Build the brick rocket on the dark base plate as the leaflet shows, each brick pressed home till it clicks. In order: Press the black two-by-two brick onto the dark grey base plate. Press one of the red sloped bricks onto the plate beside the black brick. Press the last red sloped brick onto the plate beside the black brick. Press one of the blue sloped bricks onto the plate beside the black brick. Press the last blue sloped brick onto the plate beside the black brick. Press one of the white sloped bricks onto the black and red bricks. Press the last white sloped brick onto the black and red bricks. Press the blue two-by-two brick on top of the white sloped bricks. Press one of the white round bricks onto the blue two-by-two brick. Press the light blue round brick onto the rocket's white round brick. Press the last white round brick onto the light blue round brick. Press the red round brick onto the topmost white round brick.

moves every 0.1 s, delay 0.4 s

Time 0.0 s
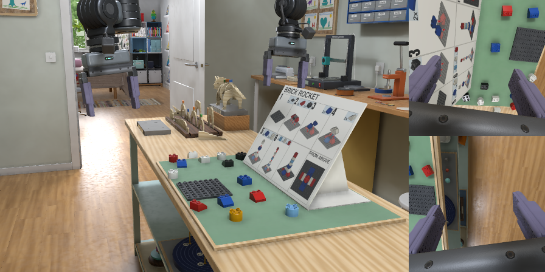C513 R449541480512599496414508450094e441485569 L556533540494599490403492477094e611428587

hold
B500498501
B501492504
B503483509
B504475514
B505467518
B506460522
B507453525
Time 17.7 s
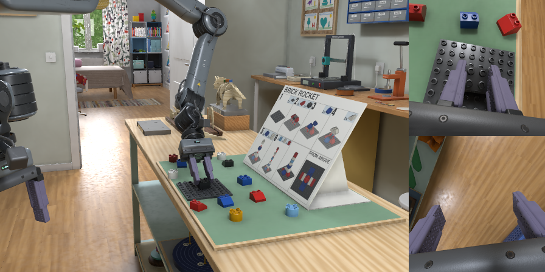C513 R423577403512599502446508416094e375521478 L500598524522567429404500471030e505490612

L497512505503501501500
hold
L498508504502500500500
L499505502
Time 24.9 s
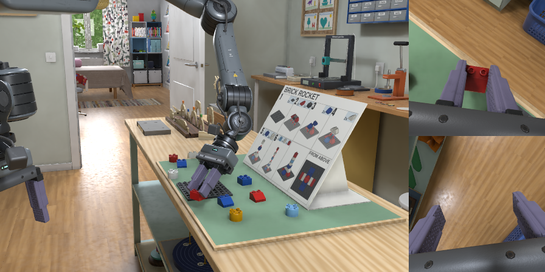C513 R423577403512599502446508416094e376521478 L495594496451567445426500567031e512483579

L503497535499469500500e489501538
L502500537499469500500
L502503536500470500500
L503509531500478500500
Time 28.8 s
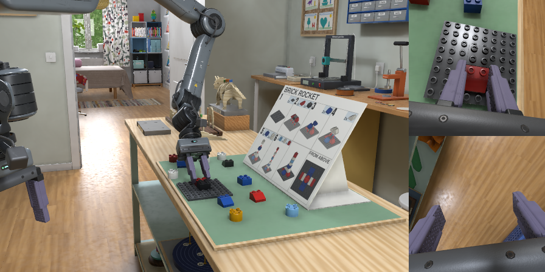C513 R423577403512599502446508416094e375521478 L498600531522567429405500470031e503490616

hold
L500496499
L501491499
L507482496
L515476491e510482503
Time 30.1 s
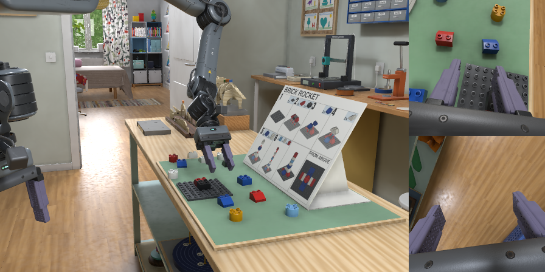C513 R423577403512599502446508416094e375521478 L516588520527565429406500465045e509482615

L509508495
L502507499
hold
hold
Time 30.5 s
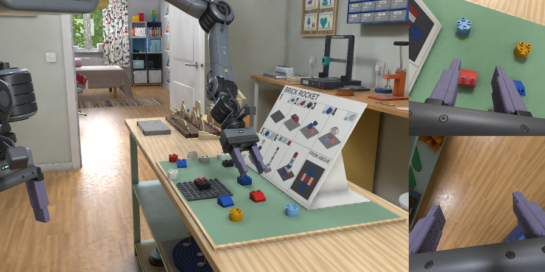C513 R423577403512599502446508416094e376521478 L534587509531564430409499459045e510483606

hold
L500503499
L500507499
L500513497500499500500
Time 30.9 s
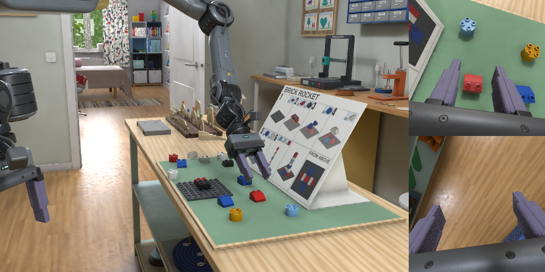C513 R423577403512599502446508416094e376521478 L536590508531564430409500459045e510485603

L502519496
L501520496
L501518497
L501512499
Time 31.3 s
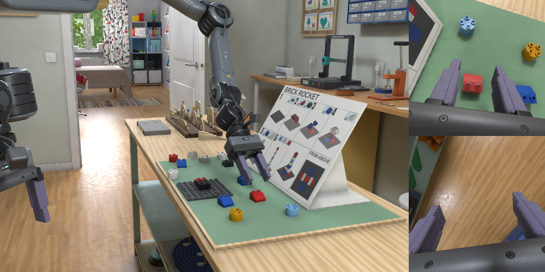C513 R423577403512599502446508416094e376521478 L536592507531564430409500459045e510486603

L501507499
hold
hold
hold
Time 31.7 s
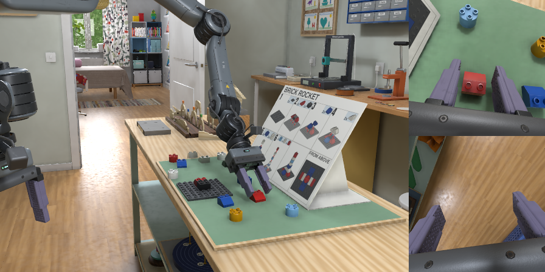C513 R423577403512599502446508416094e376521478 L537600506532564430409500458045e507492597

hold
L500500500500500500460
L500500500500500500460
L500500500500500500460
L500500500500500500460
hold
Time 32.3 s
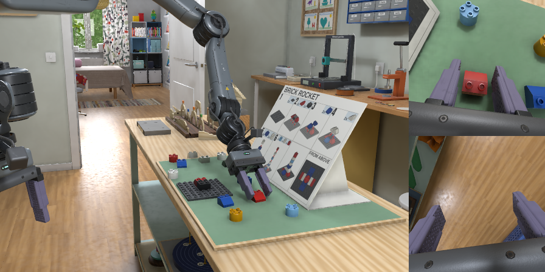C513 R423577403512599502446508416094e376521478 L537601506532564430409500458045e506494596

hold
hold
hold
L500496500
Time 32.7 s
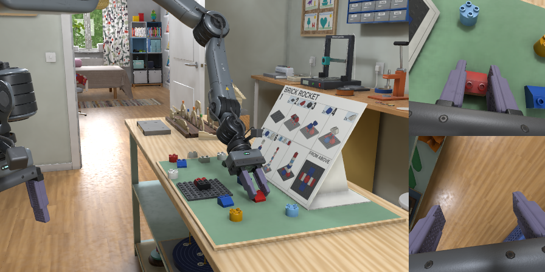C513 R423577403512599502446508416094e376521478 L537601506532564430409500458031e506494596

L498490500
L493480501
L485472503500501500500
L467474506500504500500
L451480509500507500500
L444490510499508500500
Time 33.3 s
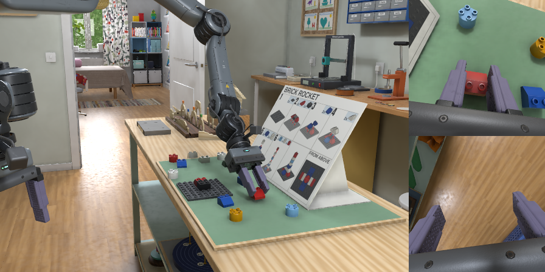C513 R423577403512599502446508416094e376521478 L536598506532564430409500458031e507492597

L447498510499507500500e498501509
L459509510500504500500
L473516509500502500500
L485520507
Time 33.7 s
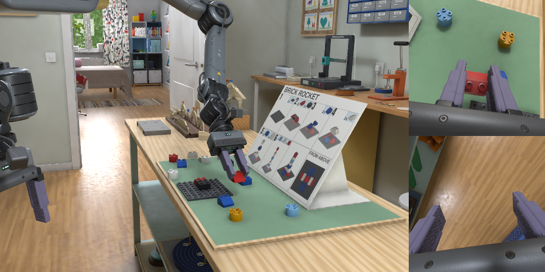C513 R423577403512599502446508416094e376521478 L520587509527564428407500464031e509485606

L494519505
L499513503
L500507502
hold
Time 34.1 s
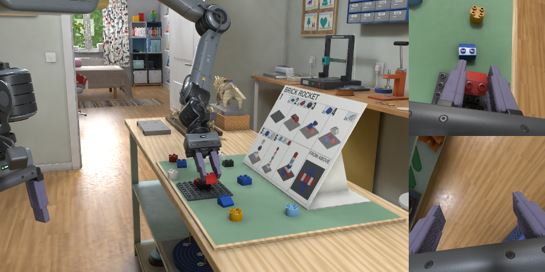C513 R423577403512599502446508416094e375522478 L504592513523564427405500470031e508488609

hold
L500500500
hold
hold
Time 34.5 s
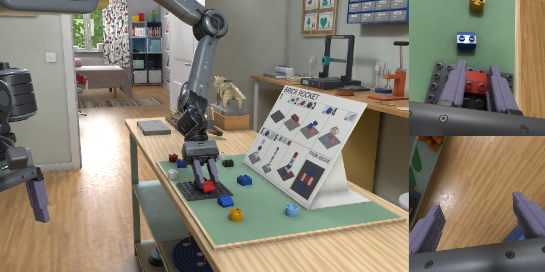C513 R423577403512599502446508416094e375522478 L504597514523564427405500470031e505492607

L499501501
L499502503
L499503503
L500503501
L500503500
L500503500
L499504501
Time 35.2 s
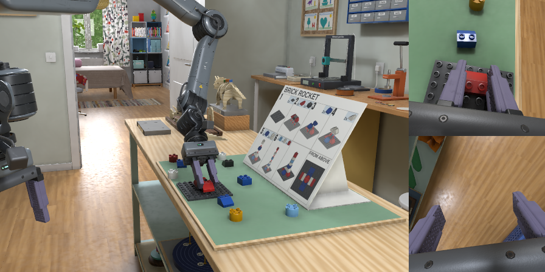C513 R423577403512599502446508416094e375522478 L503598515523564427405500470031e505492607

L499507502501501501500
L498510503502501501500
L497512504503500501500
L497512505
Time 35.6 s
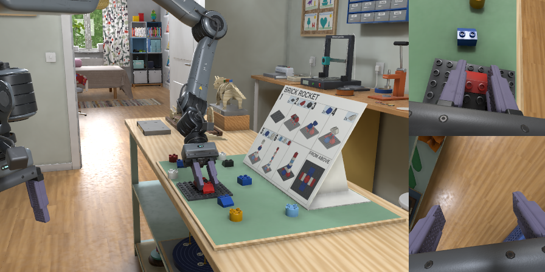C513 R423577403512599502446508416094e375522478 L503599515523564427405500470031e505493607

L497511505
L498508503502500501500
L499504502501500500500
L499502501
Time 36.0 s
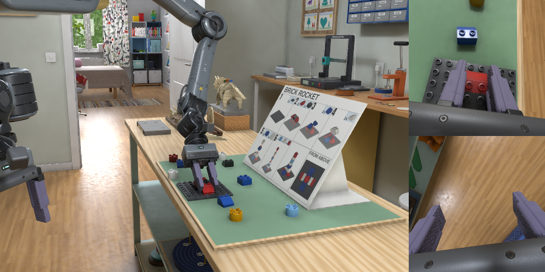C513 R424577403512599502446508416094e376521478 L503599515523564427405500470031e504493607

L500501501
L500501500500500500500
hold
hold
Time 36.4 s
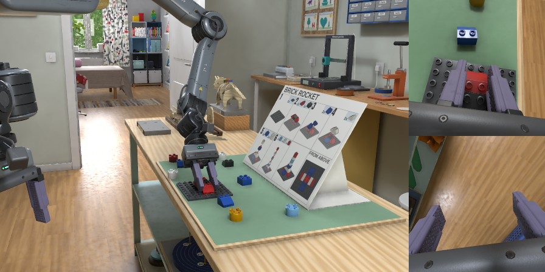C513 R423577403512599502446508416094e376522478 L503599515523564427405500470031e504493607

L500501500500500500514
hold
hold
hold
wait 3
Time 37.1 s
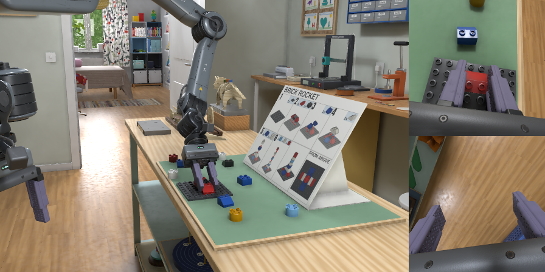C513 R423577403512599502446508416094e375522478 L503599515523564427405500470031e504493607

hold
L500496500
L500490499
L504479495501498500500
L509472489501495500500
L519474475502489501500e509490491
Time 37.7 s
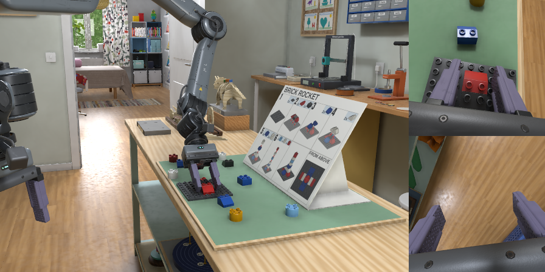C513 R423577403512599502446508416094e375522478 L503600515523564427405500470045e504493607

L526482465503485501500e507497478
L522493467502489500500
L514505480
L506509492
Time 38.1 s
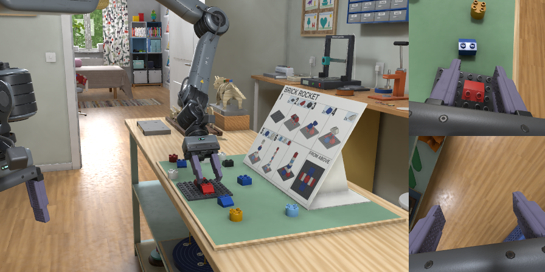C513 R423577403512599502446508416094e375522478 L505591513525565428406500467045e507489609

L502506498
L500503500
hold
hold
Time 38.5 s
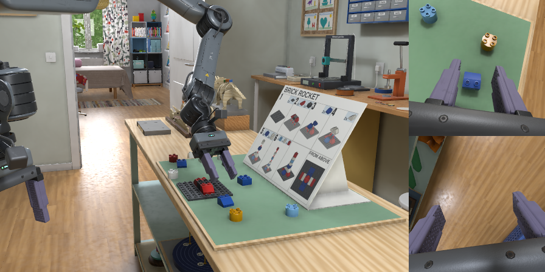C513 R423577403512599502446508416094e376521478 L514588500535567434412500453045e508490600

L500504499
L500508499
L501514498
L502519497
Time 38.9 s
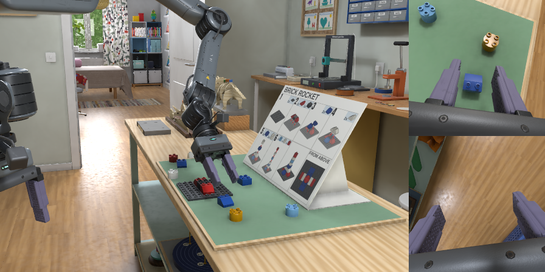C513 R423577403512599502446508416094e376521478 L515590500535567434412501453045e508491599

L501519496
L501517497
L501512498
L501507499
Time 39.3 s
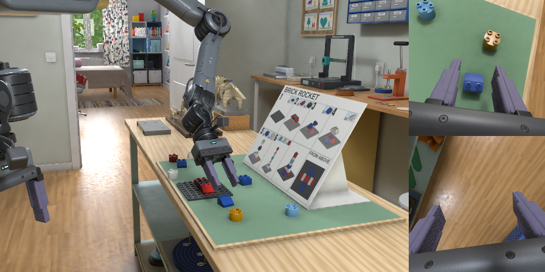C513 R423577403512599502446508416094e376521478 L515593499535567434412501453045e507493597

hold
hold
hold
L500500500500500500460
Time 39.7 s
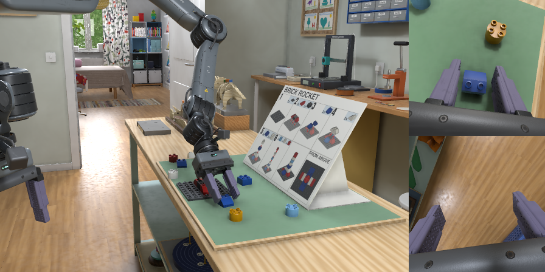C513 R423577403512599502446508416094e376521478 L515601498535567434412500453045e504497593

L500500500500500500460
L500500500500500500460
hold
L500500500500500500465
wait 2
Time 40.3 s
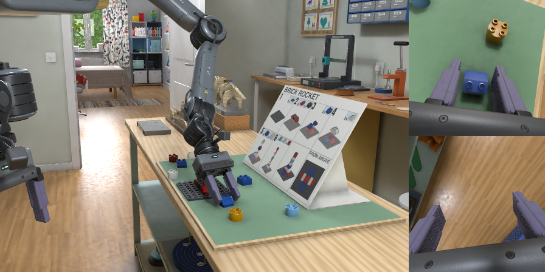C513 R423577403512599502446508416094e376521478 L516601498535567434412500453042e503497593

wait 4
L500496500
L499490500
L496482503500503500500
L492476507500508500500
L489480509500518501500
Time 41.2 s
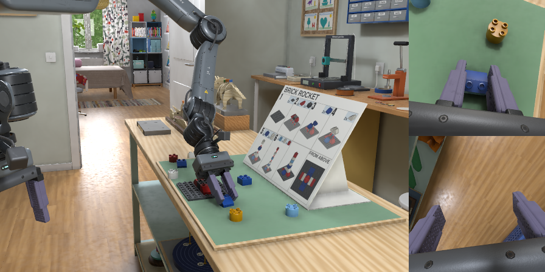C513 R423577403512599502446508416094e376521478 L515601498535567434412500453031e503497593

L487487510500526501500
L486492511500530500500
L484493511500531500500
L484495512500531501500
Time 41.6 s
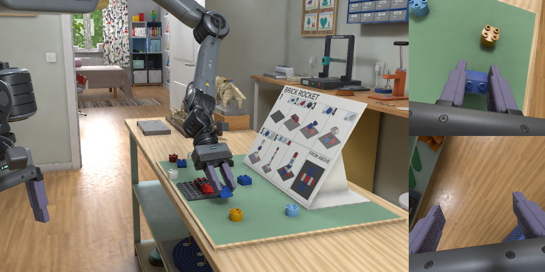C513 R423577403512599502446508416094e376521478 L513594499532567433409501458031e507492598

L484496512500530501500e509484494
L485497512500530500500
L485497512500530500500
L484498512500531500500
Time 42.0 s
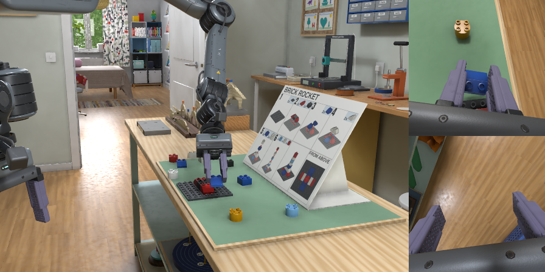C513 R423577403512599502446508416094e376521478 L507589504501567426400501499031e511483603

L484499512500531500500
L485499512500530500500
L484500513500530500500
L484501513501530500500
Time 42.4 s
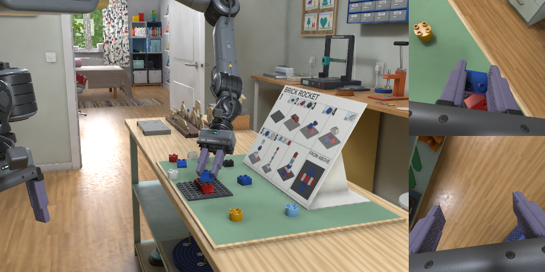C513 R423577403512599502446508416094e376521478 L500588509468567433410501543031e515477599

L485503513501529500500
L487510514500522500500
L489518514500514500500
L494521511500507500500
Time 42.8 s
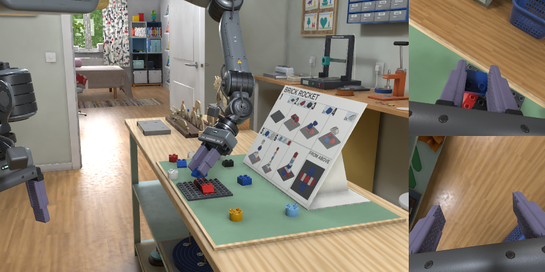C513 R423577403512599502446508416094e376521478 L494587515442567454439501579031e517474588

L500518504500502500500
L503512501
L502507500
hold
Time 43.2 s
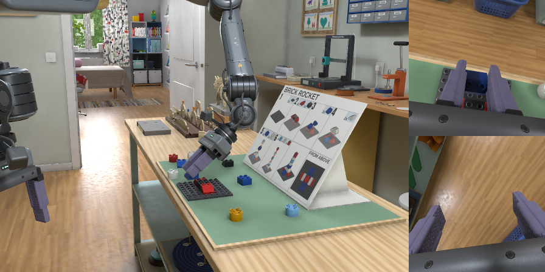C513 R423577403512599502446508416094e376521478 L488591521430567476468501595031e515475575

hold
hold
L501500500
hold
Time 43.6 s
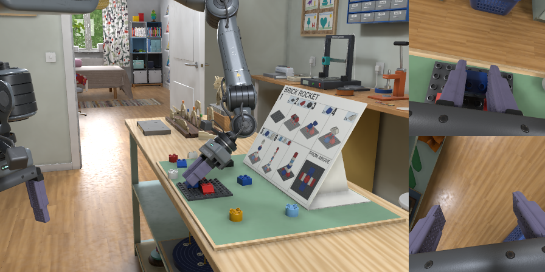C513 R423577403512599502446508416094e376521478 L488597523429567477470501595031e513480573

hold
hold
L501501500
L503502501
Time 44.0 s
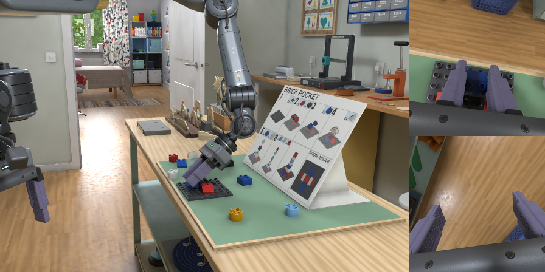C513 R423577403512599502446508416094e376521478 L489597522429567477470501595031e513480572

L503503501
L501503500
L500502500
L500503500
L500505501
L500507501501500499500
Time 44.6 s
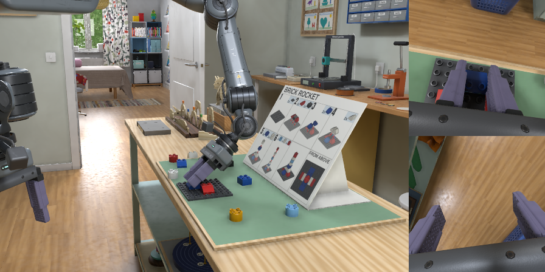C513 R423577403512599502446508416094e376521478 L489598523429567477470501595031e512480572

L500510502501500498500
L500511503501500497500
L500512503
L500511503
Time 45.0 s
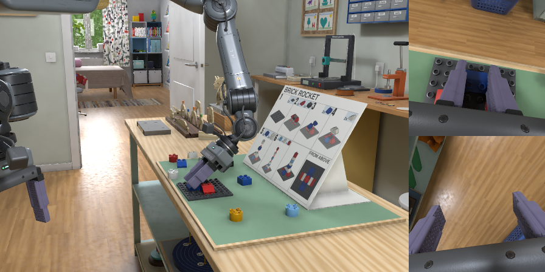C513 R423577403512599502446508416094e376521478 L489599523429566477470501595031e512482572

L500508502501500498500
L500504501500500499500
L500502501
L500501500500500500500
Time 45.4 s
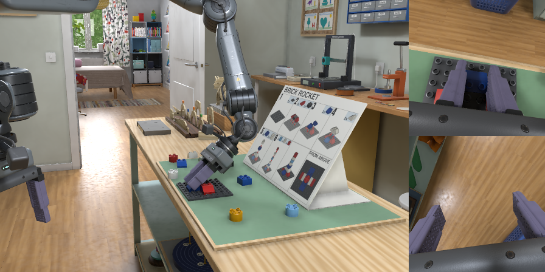C513 R424577403512599502446508416094e376521478 L489600523429567477470500595031e511482571

hold
hold
L500501500500500500514
hold
hold
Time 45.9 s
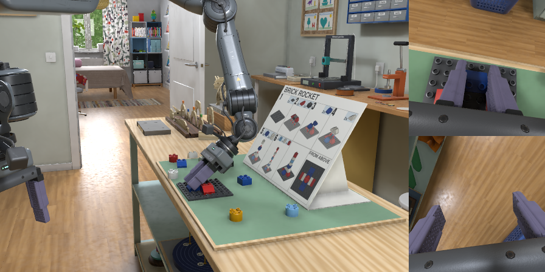C513 R423577403512599502446508416094e376522478 L490600523429567477470500595031e511482571

hold
L499500500
hold
hold
hold
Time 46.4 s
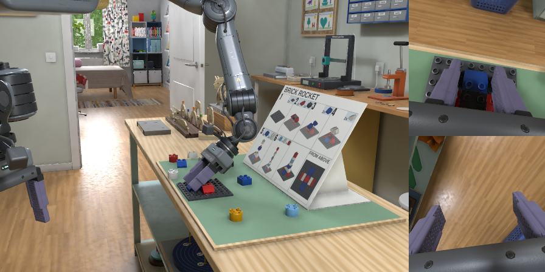C513 R423577403512599502446508416094e376521478 L490600523429567477470500595045e511482571

L500497500
L500494500
L501486500
L498480503500498500500
L488483518499491503500
